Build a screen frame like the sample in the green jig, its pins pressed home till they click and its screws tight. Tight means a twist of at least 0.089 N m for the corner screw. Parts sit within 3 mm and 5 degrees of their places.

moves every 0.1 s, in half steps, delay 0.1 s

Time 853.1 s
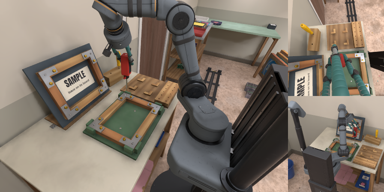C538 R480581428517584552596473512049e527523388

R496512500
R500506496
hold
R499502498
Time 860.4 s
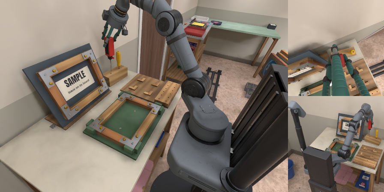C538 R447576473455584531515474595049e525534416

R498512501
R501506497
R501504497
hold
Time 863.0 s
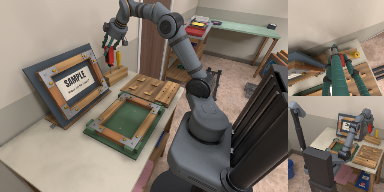C538 R446591475455584531514472595049e527537418

R502522499
R501516497
R501506497
hold
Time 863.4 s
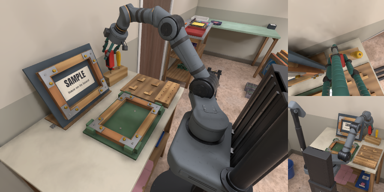C538 R446596475454584531514473595049e528538419

hold
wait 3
R502496499
hold
R502498499
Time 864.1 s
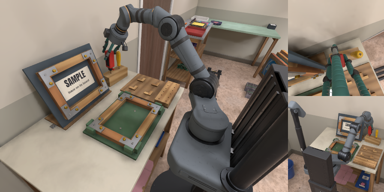C538 R446596475454584531514473595049e528538419

hold
R502500499500500500525
hold
hold
hold
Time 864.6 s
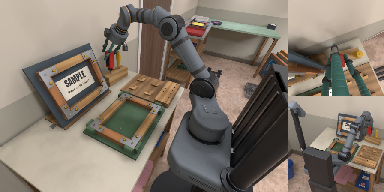C538 R447596475454583531514472595059e529538418

hold
hold
R502498499
R508482494
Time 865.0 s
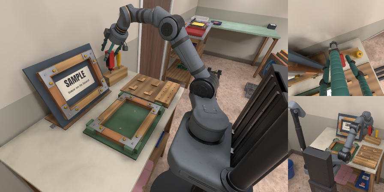C538 R447596475454583531514472595074e529538418

R519464488
R531446481
R537434476
R537432474
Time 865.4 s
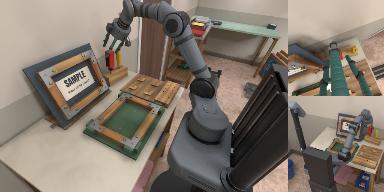C538 R452587472454583531514472595074e532534416

R535436475
R526452480
R517468489
R507484495
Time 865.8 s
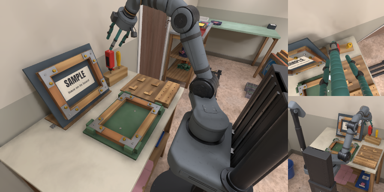C538 R459574467454583531514472595074e539528411

hold
hold
hold
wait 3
R498502501
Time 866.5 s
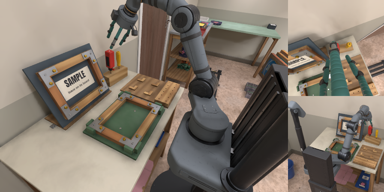C538 R459573466454583531514472595074e539528411

hold
hold
hold
hold
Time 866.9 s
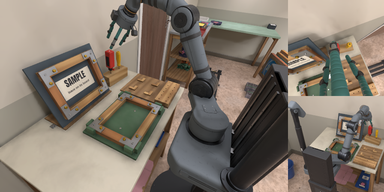C538 R459573466454584531514473595074e539528411

hold
hold
hold
hold
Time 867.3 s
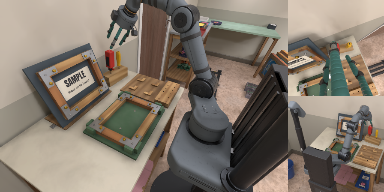C538 R459573466454583531514473595074e539528411

hold
hold
hold
hold
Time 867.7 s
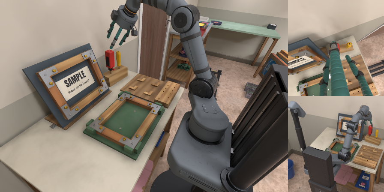C538 R459573466454583531514473595074e539528411

done
